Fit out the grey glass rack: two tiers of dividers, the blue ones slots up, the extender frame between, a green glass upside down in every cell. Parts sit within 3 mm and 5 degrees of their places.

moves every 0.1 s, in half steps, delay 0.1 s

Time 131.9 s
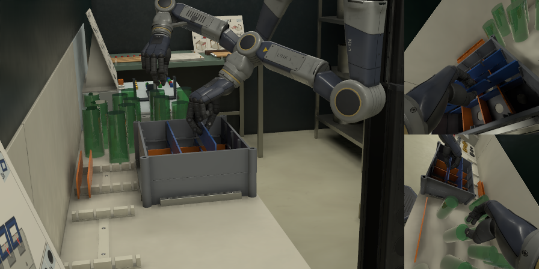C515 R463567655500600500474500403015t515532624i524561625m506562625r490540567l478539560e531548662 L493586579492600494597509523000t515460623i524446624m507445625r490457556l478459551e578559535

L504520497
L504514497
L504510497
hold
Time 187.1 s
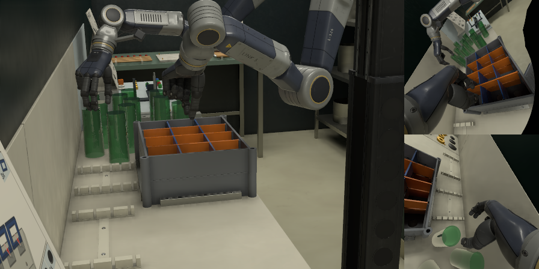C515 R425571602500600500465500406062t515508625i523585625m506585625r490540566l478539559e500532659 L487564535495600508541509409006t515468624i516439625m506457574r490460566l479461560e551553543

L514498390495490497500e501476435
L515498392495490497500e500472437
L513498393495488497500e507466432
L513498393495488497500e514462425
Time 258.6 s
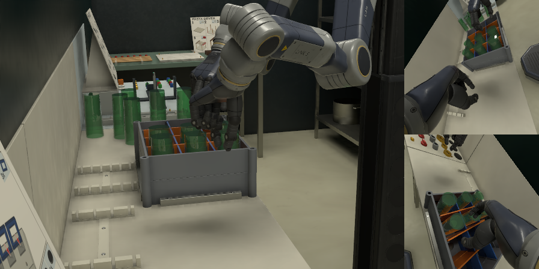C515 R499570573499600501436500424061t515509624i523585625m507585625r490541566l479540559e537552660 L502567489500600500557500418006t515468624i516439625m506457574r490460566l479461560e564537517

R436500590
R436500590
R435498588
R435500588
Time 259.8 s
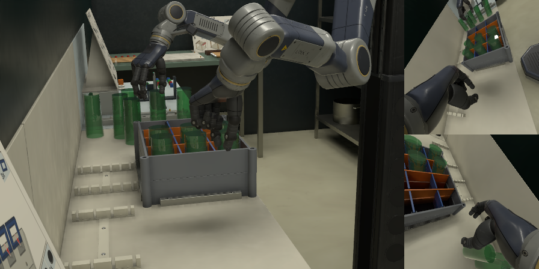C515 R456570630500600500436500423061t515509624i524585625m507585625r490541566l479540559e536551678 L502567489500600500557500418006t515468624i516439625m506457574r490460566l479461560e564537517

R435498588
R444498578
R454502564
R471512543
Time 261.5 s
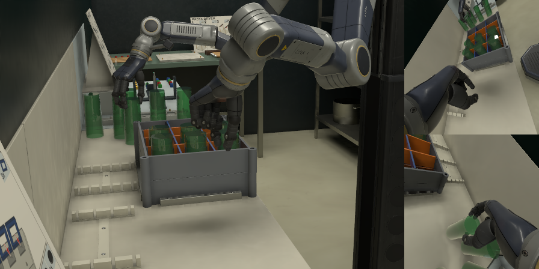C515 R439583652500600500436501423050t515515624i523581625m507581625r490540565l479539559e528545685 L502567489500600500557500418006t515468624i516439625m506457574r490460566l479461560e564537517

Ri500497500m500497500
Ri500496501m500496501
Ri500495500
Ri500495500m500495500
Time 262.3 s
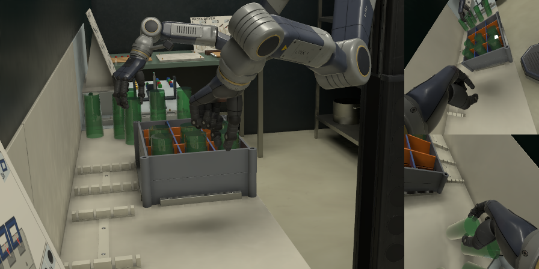C515 R439583652500600500436500423046t515513624i524575625m507573626r490540566l478539559e528546685 L502567489500600500557500418006t515468624i516439625m506457574r490460566l479461560e564537517

Rt501522497i499489498m499490497l501500497
Rr500500497
Rt501520496i499488498m500488496r500500497l501501498
Rl501501498
Rr500500497l500500498
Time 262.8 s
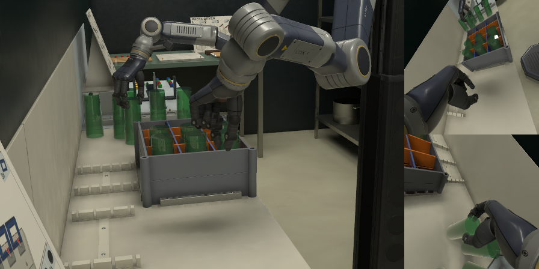C515 R439583652500600500436500423042t515516624i524573625m506573625r490540562l479540556e528546685 L502567489500600500557500418006t515468624i516439625m506457574r490460566l479461560e564537517

R500494502t501521496m499489497l500500498
R502474502i498490498r500501497l500500498
R502448500
R505420493r500501498l500501498
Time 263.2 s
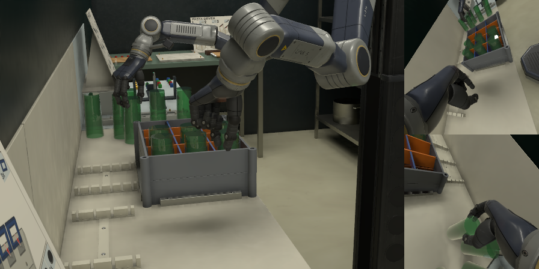C515 R439581652501600500436501423042t515516624i524573625m506573625r490540559l479540553e528545685 L502567489500600500557500418006t515468624i516439625m506457574r490460566l479461560e564537517

R509402482
R514400463
R521408446r500501499l500501499
R526426427e477484485
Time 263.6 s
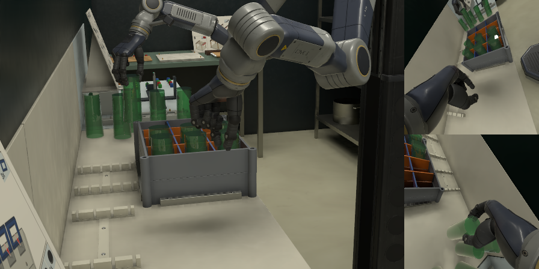C515 R440562648500600500435500424042t515516624i523573625m506573625r490541557l478541551e523542685 L502567489500600500557500418006t515468624i516439625m506457574r490460566l479461560e564537517

R532446414e480488479
R535468405r499501499e487494470
R536482401e490498463
R538490398498500500500e492498461
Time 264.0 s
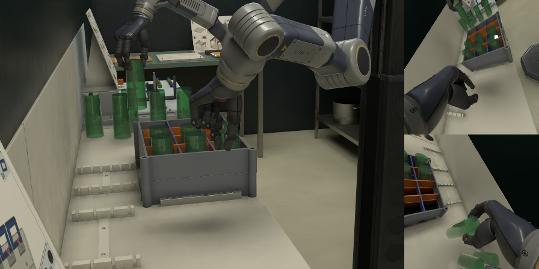C515 R446550630500600501436500424042t515516624i523573625m506573625r490542556l478542551e519540680 L502567489500600500557500418006t515468624i516439625m506457574r490460566l479461560e564537517

R538496398e493498461
R538498398
R538498398
R538498398
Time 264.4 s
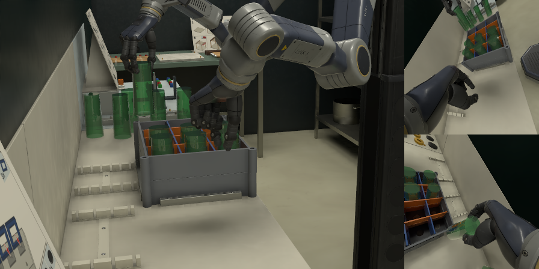C515 R454550607500600500435500424042t515516624i523573625m506573625r490543556l478542551e518539672 L502567489500600500557500418006t515468624i516439625m506457574r490460566l479461560e564537517

R536498401
R532498414
R529500428
R519508454
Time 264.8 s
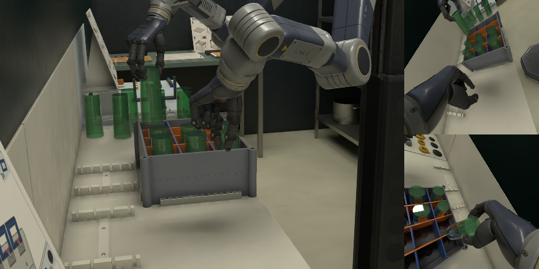C515 R461550585500600500435500424042t515516624i523573625m506573625r490543556l478542551e516537661 L502567489500600500557500418006t515468624i516439625m506457574r490460566l479461560e564537517

R511516480
R505512495
hold
hold
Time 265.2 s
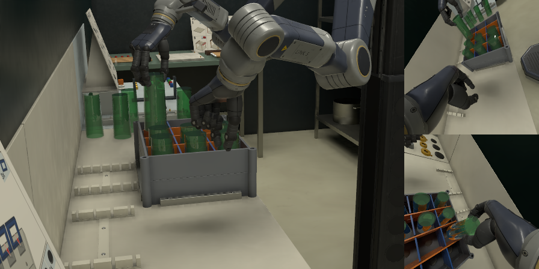C515 R464553578500600500436500424042t515516624i523573625m506573625r490543556l478542551e516537657 L502567489500600500557500418006t515468624i516439625m506457574r490460566l479461560e564537517

hold
R500508502500500498500
R500520502499500496500
R502534502
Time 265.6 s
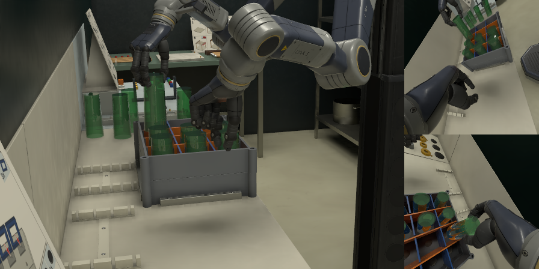C515 R464553578501600500435500424042t515516624i523573625m506573625r490543556l478542551e517537657 L502567489500600500557500418006t515468624i516439625m506457574r490460566l479461560e564537517

R505546503
R505556503
R505560503
R503562504
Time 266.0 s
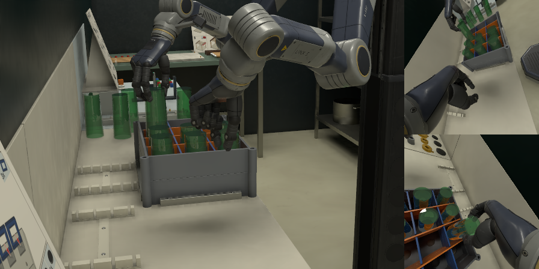C515 R464563578502600500436501424042t515516624i523573625m506573625r490543556l478542551e520540658 L502567489500600500557500418006t515468624i516439625m506457574r490460566l479461560e564537517

R500562502
R498554502e507508507
R500542502
R501526504
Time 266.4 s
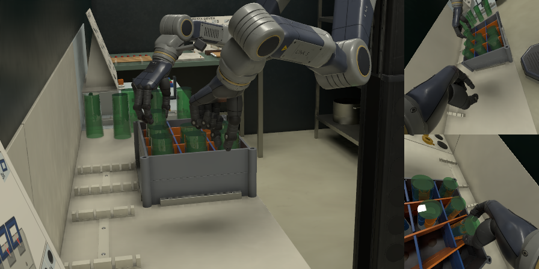C515 R464577578502600500436501423042t515516624i523573625m506573625r490543556l478542551e524544660 L502567489500600500557500418006t515468624i516439625m506457574r490460566l479461560e564537517

R502516502t500516497i499492498m500492498
R502506502t500505499i500497499m500497499
R502500502t500499500i500501500m500501500
Rt500498500i500502500m500502500
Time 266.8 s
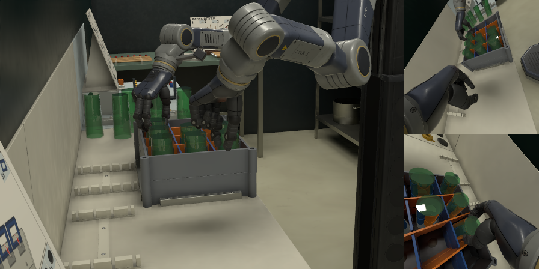C515 R464581578502600500436501424043t514515624i523573625m506573625r490543556l478542551e525544660 L503567489500600500557500418006t515468624i516439625m506457574r490460566l479461560e564537517

Rt500497500i500503500m500503500
Rt500496500i500504500m500504500
Rt500494500i500509500m500509500r500500503l500498504
Rt501497500r500499503l500499503
Rr500498506l501498505
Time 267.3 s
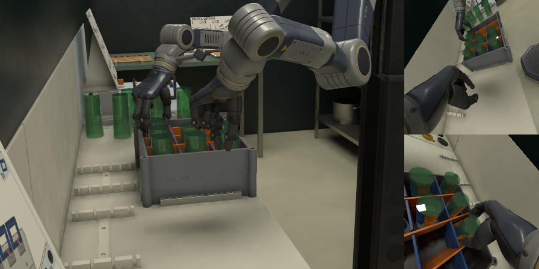C515 R464582578502600500436501424054t514510624i524579625m506579626r490543556l478541551e525544660 L502567489500600500557500418006t515468624i516439625m506457574r490460566l479461560e564537517

Rr500499503l501499503
Rr500500502l500500503
Rr500500502l500500503
Rl500500502
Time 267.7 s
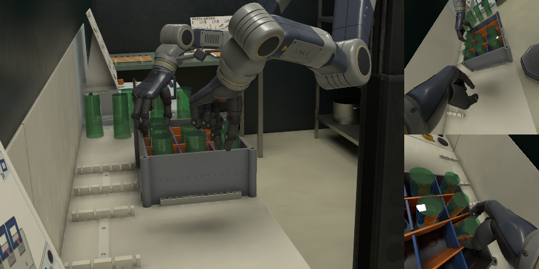C515 R464582578502600500436501424060t515509624i524584625m506584625r490541562l478540556e525544660 L502567489500600500557500418006t515468624i516439625m506457574r490460566l479461560e564537517

Rr500500502
Rt500501500m501500500r500500502l501500501
R503496504r500500502
R503476504
R501456504r500499501
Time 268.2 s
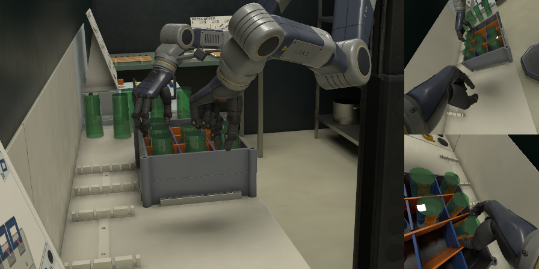C515 R464581578502600500436501424060t515509624i524584625m507584625r490541565l479539559e525544660 L502567489500600500557500418006t515468624i516439625m506457574r490460566l479461560e564537517

R496448515
R489452532t500499500i500501500m500501500
R479470558
R469488582i500501500
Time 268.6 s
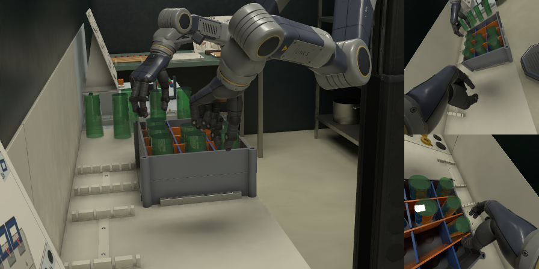C515 R462571582502600500436501424060t515509624i524584625m507584625r490540566l479539559e523543661 L503567489500600500557500418006t515468624i516439625m506457574r490460566l479461560e564537517

R464498599
R461498606
R461498606
R461500606
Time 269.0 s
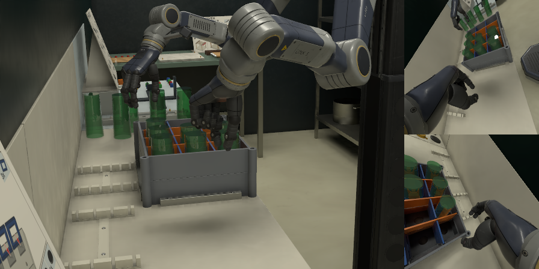C515 R453570603502600499435501424061t515509624i524585625m507585625r490540566l479539559e524545670 L502567489500600500557500418006t515468624i516439625m506457574r490460566l479461560e564537517

R461500606500500502500
R461498606e494492539
R461498606e490486538
R459500606
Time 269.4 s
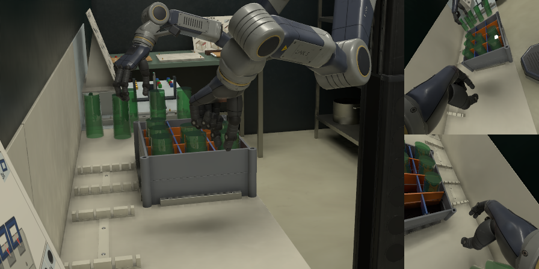C515 R445570626501600499436500423061t515509624i524585625m507585625r490540566l479539559e525545678 L503567489500600500557500418006t515468624i516439625m506457574r490460566l479461560e564537517

R459500606
R461500606
R461498606
R462498602500500502500
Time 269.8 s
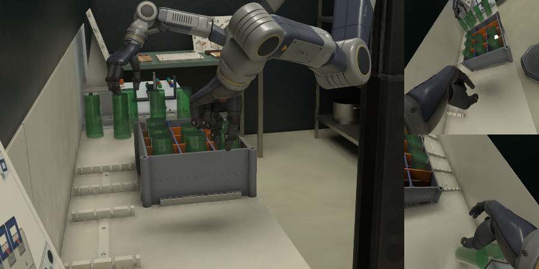C515 R435571649501600499436500423061t515509624i524585625m507585625r490540566l479539559e522541685 L502567489500600500557500418006t515468624i516439625m506457574r490460566l479461560e564537517

R465498593
R470500578
R482510552
R492518528
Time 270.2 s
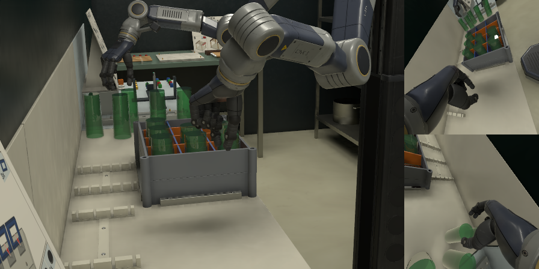C515 R428571667500600499436500423061t515509624i524585625m507585625r490540566l479539559e518535691 L502567489500600500557500418006t515468624i516439625m506457574r490460566l479461560e564537517

R500514510502502502500
hold
hold
hold
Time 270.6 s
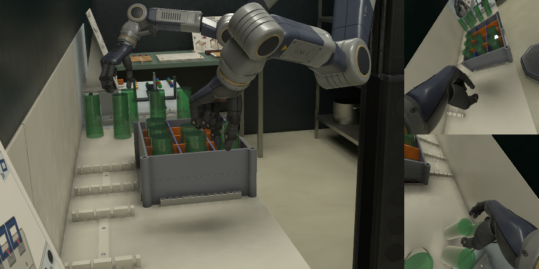C515 R427573670500600500435500424061t515509624i524585625m507585625r490540566l479539559e518535691 L502567489500600500557500418006t515468624i516439625m506457574r490460566l479461560e564537517

hold
hold
R502498500
hold
R502498500
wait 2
R502520500
R502540500t500505500i500495500m500496500
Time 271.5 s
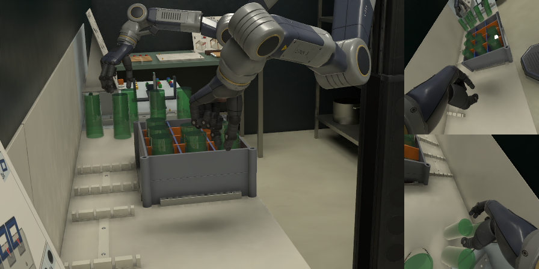C515 R427574669500600500435500424061t515509624i524585625m507585625r490540566l479539559e518535691 L502567489500600500557500418006t515468624i516439625m506457574r490460566l479461560e564537517

R504546499i500498500m500498500
R502536502t500511500i500495500m499495499r500501498l500500499
R502520502t500503500i500498500m500498500r500501500l500499500
R502506502t500509499i500494500m500495499r500500499l500500499
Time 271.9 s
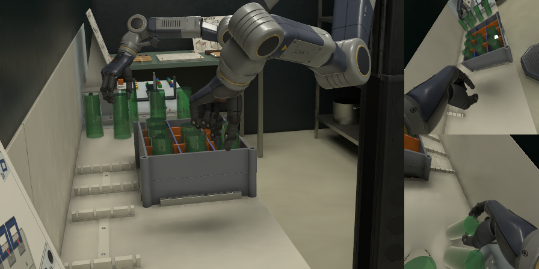C515 R427583669500600500435500424050t515516624i524581625m506581625r490540565l479539559e518536690 L502567489500600500557500418006t515468624i516439625m506457574r490460566l479461560e564537517

Rt500497500i500499500m500499500r500500501l500500501
Rt500497500i500497500m500497500
Rt500503500i500498500m500499500
Rt500513498i500495499m500496499r500500498l501500498
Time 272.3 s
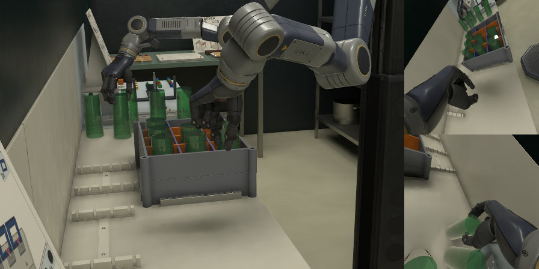C515 R427583669500600500435500424048t515515624i524577625m506578625r490541566l478539559e519536690 L502567489500600500557500418006t515468624i516439625m506457574r490460566l479461560e564537517

Rt501520497i499492499m500493499r500500497
Rt501519496i499490498m500492498r500500497l501501497
Rt502519496i499489498m500490498r500500497l501500497
Rr500500497l501500498
Rr500500497l500500498
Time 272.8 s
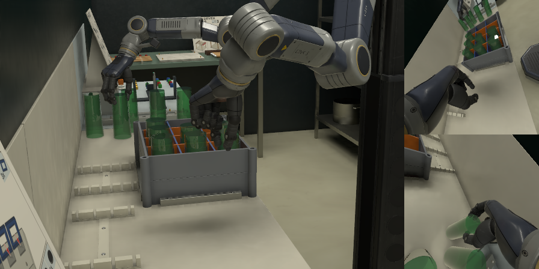C515 R427583669500600500435500424043t515519624i524576625m506577625r490541562l479540556e519536690 L502567489500600500557500418006t515468624i516439625m506457574r490460566l479461560e564537517

Rt501519496r500501497l500500498
R502494502
R504474499r500501497l500501498
R504446499
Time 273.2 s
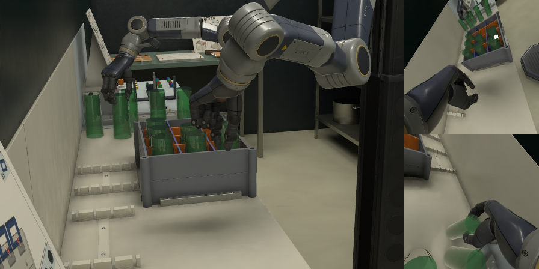C515 R427583669500600500435500424043t515519624i524576625m506576625r490541559l479540553e519536690 L502567489500600500557500418006t515468624i516439625m506457574r490460566l479461560e564537517

R507418493e490484514
R514400484r500501499l500501499
R525398466t502520496i498488498
R534408450
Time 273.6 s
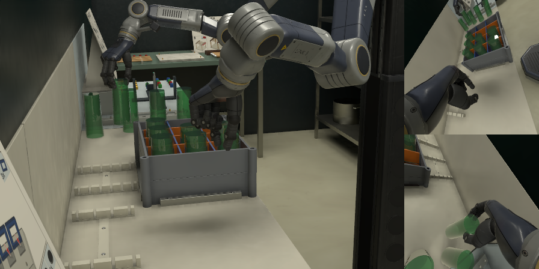C515 R428567667500600500435500424041t515519624i524576625m506575625r490542557l478541552e518534692 L502567489500600500557500418006t515468624i516439625m506457574r490460566l479461560e564537517

R546428434
R554448420
R558468411498498498500
R560482409
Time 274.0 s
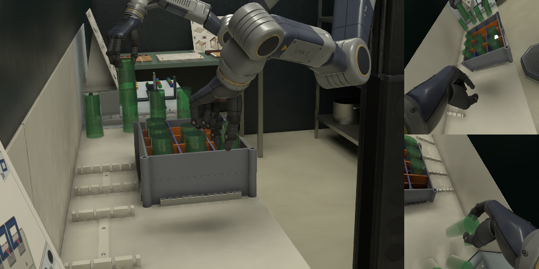C515 R437552653499600500435500424041t515520624i524576625m506575625r490542556l478542551e519536689 L502567489500600500557500418006t515468624i516439625m506457574r490460566l479461560e564537517

R562492409
R562498409
R562500409
R560498409e506512475
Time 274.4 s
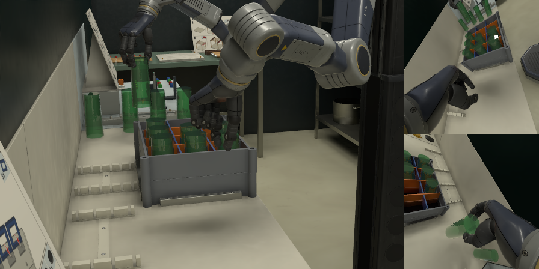C515 R450550633500600500435500424041t515520624i524576625m506575625r490542556l478542551e522541683 L502567489500600500557500418006t515468624i516439625m506457574r490460566l479461560e564537517

R560498409
R562498409
R562498409
R562496409
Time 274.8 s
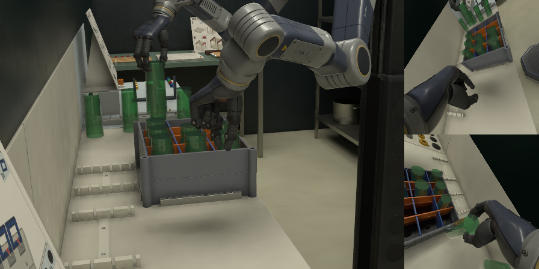C515 R463550612500600500435500424041t515520624i524576625m506575625r490542556l478542551e524544676 L502567489500600500557500418006t515468624i516439625m506457574r490460566l479461560e564537517

R562496409
R560498411
R554498422
R544500436t503519496r499501499
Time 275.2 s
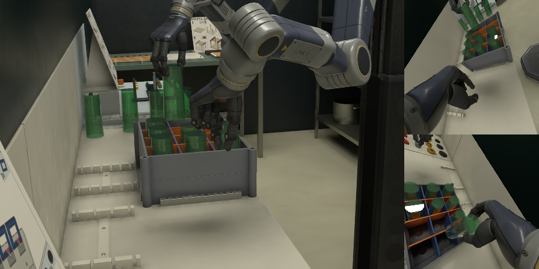C515 R476550592500600500436500424041t515520624i524576625m506575625r490542556l478542551e523544667 L502567489500600500557500418006t515468624i516439625m506457574r490460566l479461560e564537517

R530510459
R517518481
R507512495
hold
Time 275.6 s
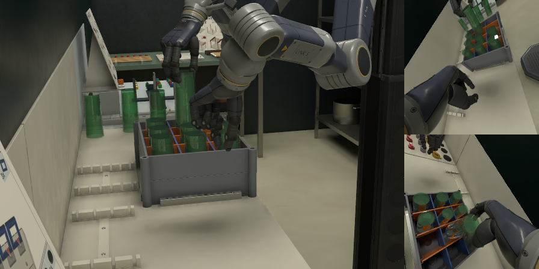C515 R482552581500600500435500424041t516519624i524576625m506575625r490543556l478542551e524544662 L502567489500600500557500418006t515468624i516439625m506457574r490460566l479461560e564537517

hold
hold
hold
hold
hold
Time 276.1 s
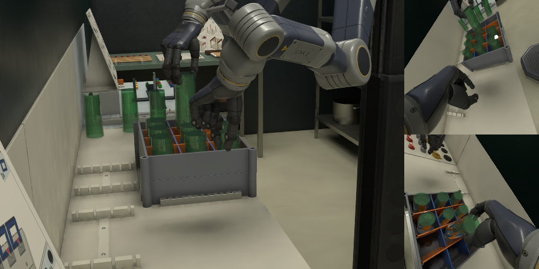C515 R483553581500600500436500424041t516519624i524576625m506575625r489543556l478542551e524544662 L502567489500600500557500418006t515468624i516439625m506457574r490460566l479461560e564537517

R501498506
hold
hold
hold
R501508506502500500500
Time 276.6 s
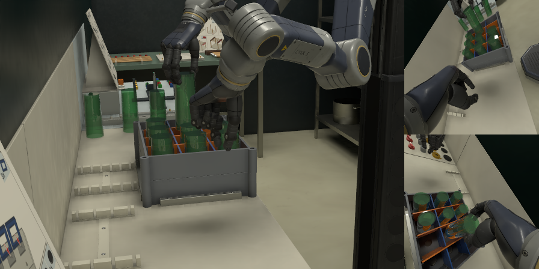C515 R482553581500600500436500424041t516519624i524576625m506575625r489543556l478542551e524544662 L502567489500600500557500418006t515468624i516439625m506457574r490460566l479461560e564537517

R499522508
R499538506
R501548504t501520496m500492498
R501554504500500500500e518514513
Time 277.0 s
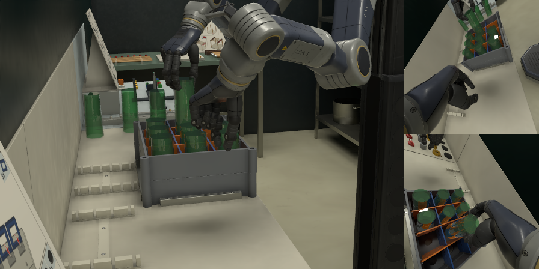C515 R482558582500600501436501424041t516519624i524576625m506575625r489543556l478542551e526546663 L502567489500600500557500418006t515468624i516439625m506457574r490460566l479461560e564537517

R500558502e520514513
R502562502e524514510
R502562502
R503552504
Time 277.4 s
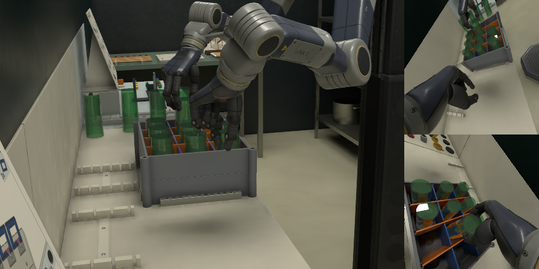C515 R482571582501600501436501423041t516520624i524576625m506575625r489543556l478542551e531549666 L502567489500600500557500418006t515468624i516439625m506457574r490460566l479461560e564537517

R503540504
R503528504
R502518502t500515497i499491499m500494498
Rt500505500i500497500m500498500
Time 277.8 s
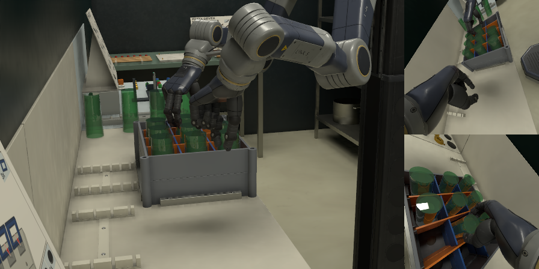C515 R482581582501600501436501423041t516520624i524576625m506575625r489543556l478542551e535551667 L502567489500600500557500418006t515468624i516439625m506457574r490460566l479461560e564537517

Rt500499500i500501500m500501500
Rt500498500i500502500m500502500
Rt500497500i500503500m500503500
Rt500497500i500504500m500504500
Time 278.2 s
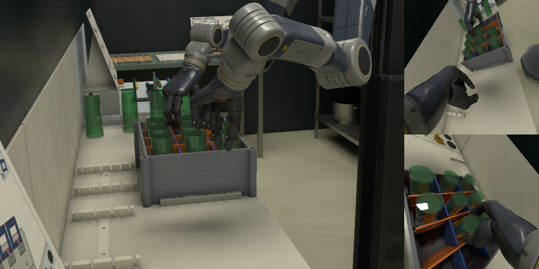C515 R482581582500600501436501424045t516517624i524578625m506576625r489543556l478542551e536552667 L503567489500600500557500418006t515468624i516439625m506457574r490460566l479461560e564537517

Rt500492500i500506500m500507500r500498504l501498502
Rt500494500i500504500r500499504l501497503
Rr500498507l500499505
Rr500500504l500500504
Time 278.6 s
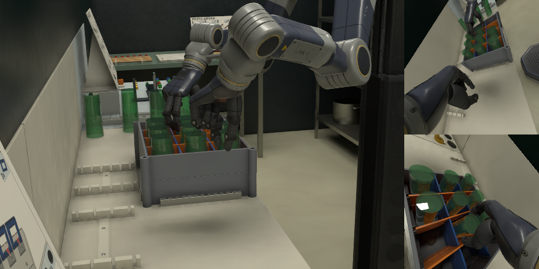C515 R482582582501600501436501423058t515511625i524584625m506583625r490541559l479540553e536552667 L502567489500600500557500418006t515468624i516439625m506457574r490460566l479461560e564537517

Rr500500503
Rr500500502l501500502
Rr500500502
Rr500500502l500500502
hold
